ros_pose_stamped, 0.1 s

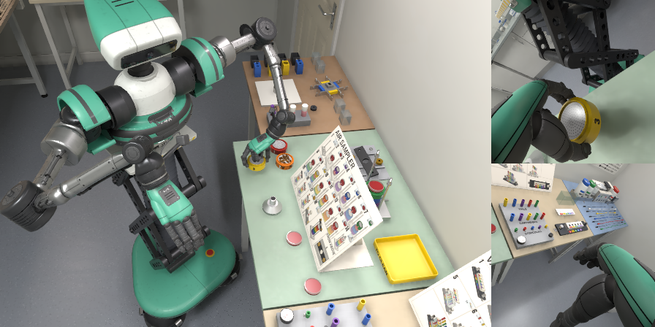R 475 -213 408, 0 0 -100, 100 0 0, 96, tips 15 -12 123, 21 106 124, 4 106 125, -13 107 122, -28 104 102. L 211 313 63, 11 -7 -99, 48 87 -1, 68, tips 15 -7 124, 24 -90 125, 6 -90 126, -10 -40 59, -21 -39 54. Base. Camera 956 -486 1188, -49 49 -72, 69 72 2
right_pose: {position: {x: 0.4750, y: -0.2132, z: 0.4077}, orientation: {x: -0.707, y: -0.707, z: 0.001, w: 0.001}}
right_gripper: {position: 0.0960}
right_thumb: {thumb_x: 0.0149, thumb_y: -0.0120, thumb_z: 0.1231}
right_index: {index_x: 0.0211, index_y: 0.1056, index_z: 0.1242}
right_middle: {middle_x: 0.0039, middle_y: 0.1063, middle_z: 0.1253}
right_ring: {ring_x: -0.0125, ring_y: 0.1067, ring_z: 0.1216}
right_little: {little_x: -0.0281, little_y: 0.1044, little_z: 0.1022}
left_pose: {position: {x: 0.2109, y: 0.3130, z: 0.0628}, orientation: {x: 0.250, y: 0.966, z: -0.022, w: 0.065}}
left_gripper: {position: 0.0679}
left_thumb: {thumb_x: 0.0150, thumb_y: -0.0070, thumb_z: 0.1245}
left_index: {index_x: 0.0242, index_y: -0.0901, index_z: 0.1253}
left_middle: {middle_x: 0.0057, middle_y: -0.0898, middle_z: 0.1256}
left_ring: {ring_x: -0.0096, ring_y: -0.0403, ring_z: 0.0595}
left_little: {little_x: -0.0210, little_y: -0.0395, little_z: 0.0538}
base: {forward: 0.0000, left: 0.0000, turn_left: 0.000}

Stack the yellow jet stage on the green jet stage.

right_pose: {position: {x: 0.4747, y: -0.2134, z: 0.4078}, orientation: {x: -0.707, y: -0.707, z: 0.001, w: 0.001}}
left_pose: {position: {x: 0.2111, y: 0.3131, z: 0.1127}, orientation: {x: 0.249, y: 0.966, z: -0.022, w: 0.064}}
left_gripper: {position: 0.0534}
left_thumb: {thumb_x: 0.0159, thumb_y: -0.0212, thumb_z: 0.1240}
left_index: {index_x: 0.0236, index_y: -0.0829, index_z: 0.1254}
left_middle: {middle_x: 0.0058, middle_y: -0.0828, middle_z: 0.1252}
left_ring: {ring_x: -0.0096, ring_y: -0.0409, ring_z: 0.0577}
left_little: {little_x: -0.0208, little_y: -0.0399, little_z: 0.0528}
base: {forward: -0.0002, left: 0.0000, turn_left: 0.000}
